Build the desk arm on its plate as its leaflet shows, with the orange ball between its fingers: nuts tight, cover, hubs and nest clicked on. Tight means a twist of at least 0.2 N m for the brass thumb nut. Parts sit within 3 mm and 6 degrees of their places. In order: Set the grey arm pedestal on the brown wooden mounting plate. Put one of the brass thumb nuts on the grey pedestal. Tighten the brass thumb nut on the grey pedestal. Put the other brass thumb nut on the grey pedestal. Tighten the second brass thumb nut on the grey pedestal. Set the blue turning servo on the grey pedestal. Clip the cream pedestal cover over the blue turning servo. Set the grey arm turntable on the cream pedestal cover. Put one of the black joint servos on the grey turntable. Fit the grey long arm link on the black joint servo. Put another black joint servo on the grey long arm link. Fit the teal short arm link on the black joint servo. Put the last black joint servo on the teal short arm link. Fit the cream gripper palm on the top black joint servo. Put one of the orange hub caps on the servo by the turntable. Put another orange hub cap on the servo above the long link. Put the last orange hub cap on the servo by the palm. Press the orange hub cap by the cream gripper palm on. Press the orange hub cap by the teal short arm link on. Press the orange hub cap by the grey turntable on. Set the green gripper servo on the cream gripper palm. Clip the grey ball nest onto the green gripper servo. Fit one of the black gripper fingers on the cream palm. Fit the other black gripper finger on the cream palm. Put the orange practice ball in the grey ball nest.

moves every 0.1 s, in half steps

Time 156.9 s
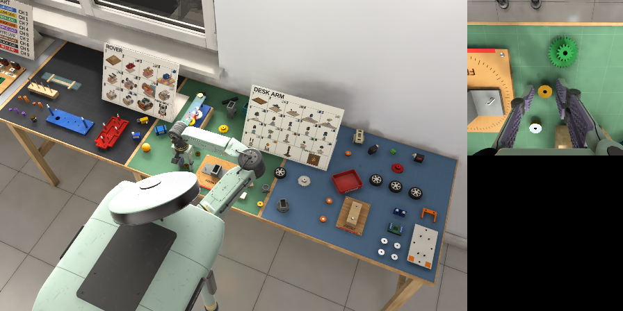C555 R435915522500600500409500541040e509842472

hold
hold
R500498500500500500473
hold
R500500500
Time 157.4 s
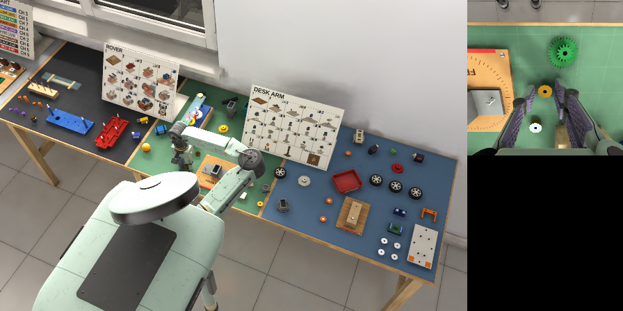C555 R435915522500600500409500541032e509842472

hold
hold
hold
hold
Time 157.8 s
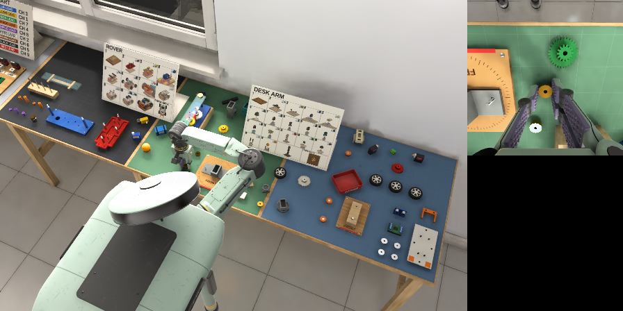C555 R435915522500600500409500541023e509842472

hold
hold
hold
hold
hold
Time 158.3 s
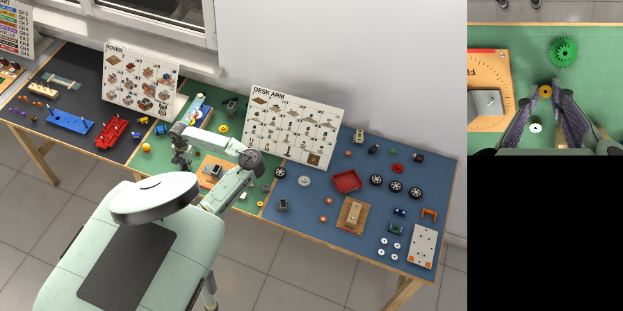C555 R435915522500600500409500541023e509842472

R500472500
R500442500
R502416499
R500402500
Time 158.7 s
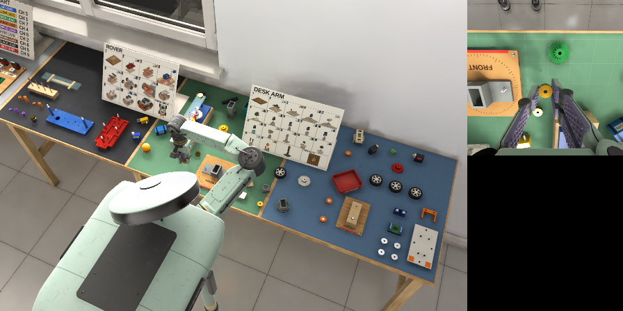C555 R435901522500600501409500541023e509837471

R504392498498496501500
R509398496498488501500
R527426493500472500500
R544462490499454498500
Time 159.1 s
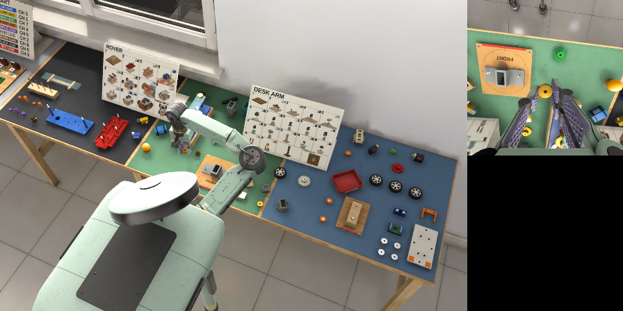C555 R439882520500600501404500526023e510828467

R554484488499444498500
R555496485499440498500
R552500484500442500500
R553504486500442500500
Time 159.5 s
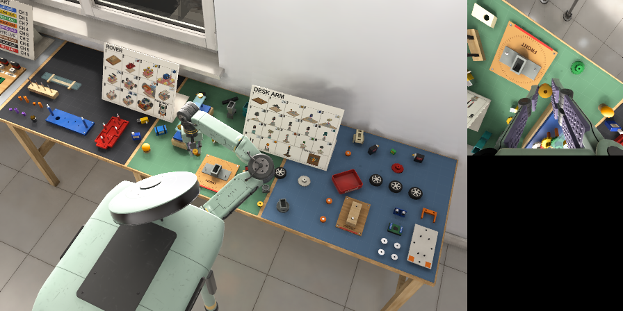C555 R451881517500600501402500482023e518832460

R549530488500448500500
R539556490499458498500
R524576494499474498500
R510584498
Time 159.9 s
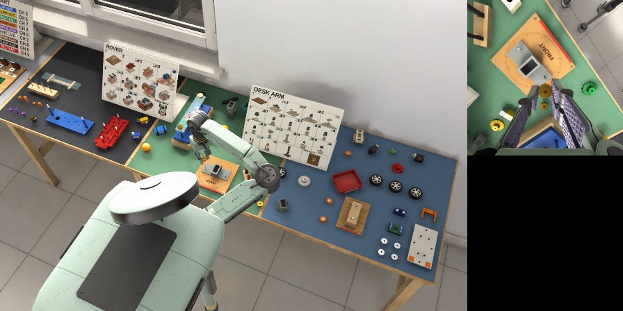C555 R458894515500600500410500457023e523841455

R502572499502498499500
R500558500
R500530500
R498508501
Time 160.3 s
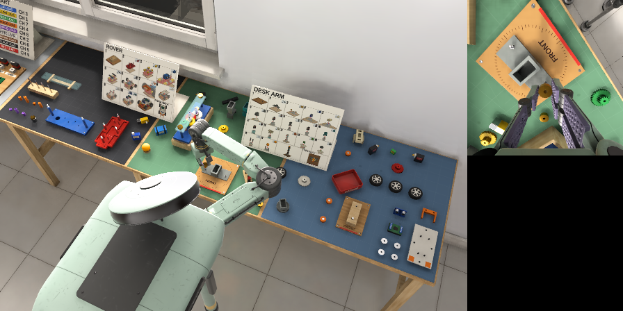C555 R458904516501600501410501457023e525847454

hold
R500500500
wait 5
R500510500
R499518498498500501500
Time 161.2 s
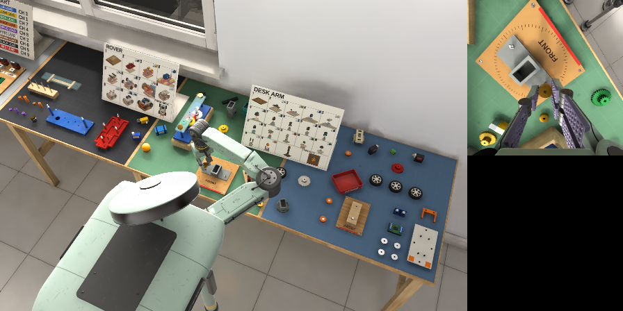C555 R458905516501600501410501457023e525848455

R499518498
R500514500
R500512500
R500510500
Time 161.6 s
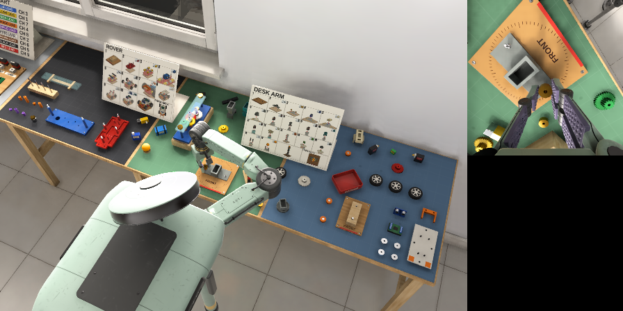C555 R458909515500600500410500457023e525850455

R500508500500500500500
hold
hold
hold
R500506500
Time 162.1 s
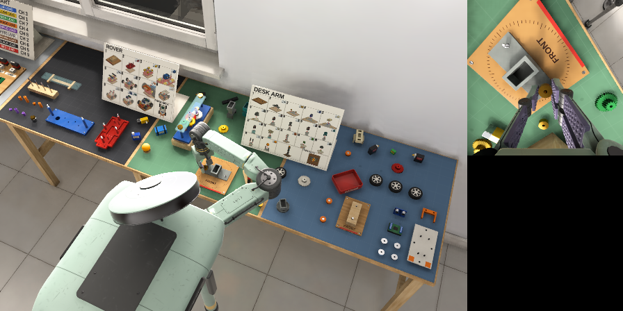C555 R458910516500600500410500457023e525850455

R500512500
R500510500
hold
hold
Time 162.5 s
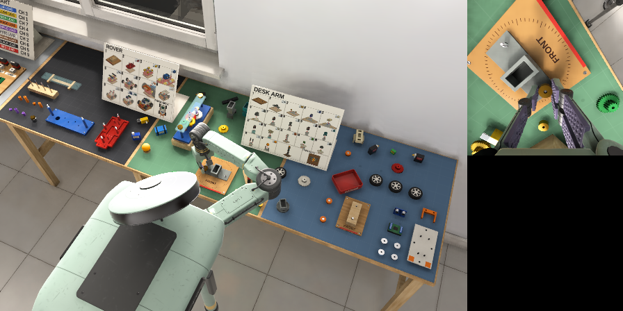C555 R458911516500600500410500457023e525851455

R502504499500544500500
R502504499500586500500
R502504499500602500500
R500504500500606500500
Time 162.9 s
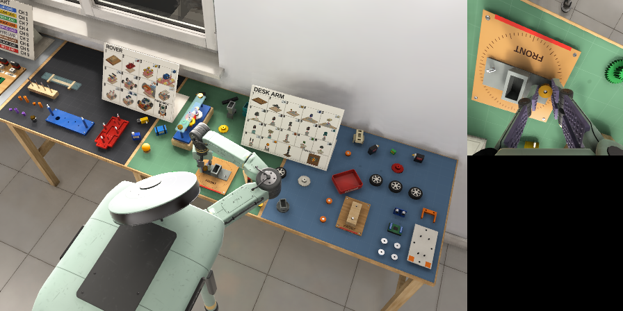C555 R458911516500600501401500515023e525850455

R500504500500606500500
R500504500500606500500
R500504500500604500500
R500504500501604502500
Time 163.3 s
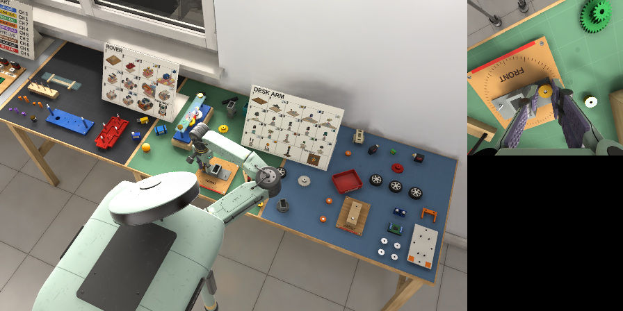C555 R458911515501600500440500580023e524847455

R500504500501606502500e501498497
R500504500498606501500
R500504500500602500500
R500504500500602500500
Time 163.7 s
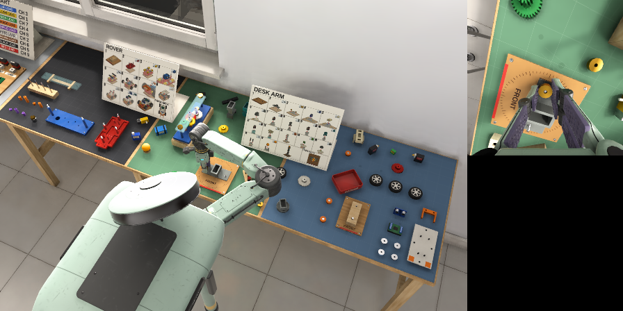C555 R458911515500600500513500599023e524845455

R501504502501604502500
R501504502501606502500
R501504502500606500500e500496500
R501504502500606500500
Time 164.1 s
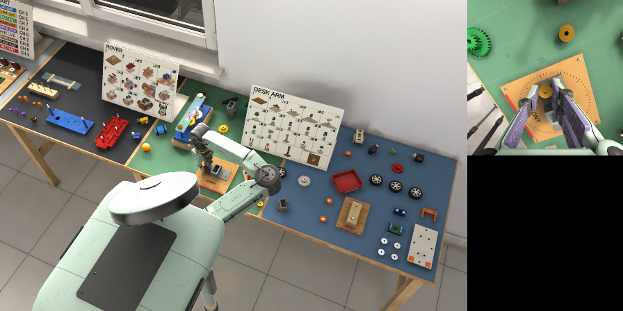C555 R457911515500600500580500560023e524843454

R503502501500604500500
R503502501500602500500
R503502501500606500500
R503502501500604500500
